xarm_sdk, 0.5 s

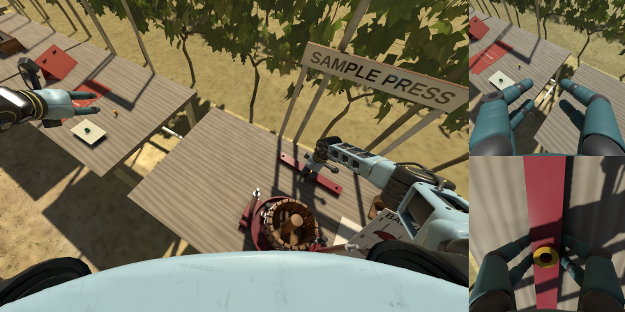R 477 -370 18, 0 0 -100, -76 65 0, 40, tips 18 -28 131, 19 28 131, -19 28 131, -19 -28 131. L 522 399 435, 77 0 -64, 0 -100 0, 40, tips 19 28 131, 19 -28 131, -19 -28 131, -19 28 131. Base. Camera 121 -3 780, 52 -2 -86, -5 -100 0
right.set_servo_cartesian([477.0, -370.3, 17.6, 180.0, 0.0, -130.6])
right.set_gripper_position(304)
right.move_thumb(18.3, -28.1, 131.2)
right.move_index(18.6, 28.1, 131.3)
right.move_middle(-18.6, 27.9, 131.1)
right.move_ring(-18.6, -28.5, 131.2)
left.set_servo_cartesian([522.0, 399.3, 434.7, -179.7, -50.0, -0.1])
left.set_gripper_position(301)
left.move_thumb(18.5, 27.7, 131.2)
left.move_index(18.6, -28.0, 131.0)
left.move_middle(-18.6, -28.0, 131.0)
left.move_ring(-18.6, 28.0, 130.9)
base.move(0.0, 0.0, 0.0)

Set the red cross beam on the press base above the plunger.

right.set_servo_cartesian([477.1, -370.2, 17.9, 180.0, 0.0, -130.6])
right.set_gripper_position(143)
right.move_thumb(18.3, -3.3, 122.2)
right.move_index(18.6, -9.0, 114.9)
right.move_middle(-18.6, -9.1, 115.2)
right.move_ring(-18.6, 8.2, 115.3)
left.set_gripper_position(303)
left.move_thumb(18.5, 27.2, 131.1)
left.move_index(18.6, -28.2, 131.0)
left.move_middle(-18.6, -28.3, 131.0)
left.move_ring(-18.6, 28.3, 130.9)
base.move(0.1, 0.0, 0.0)
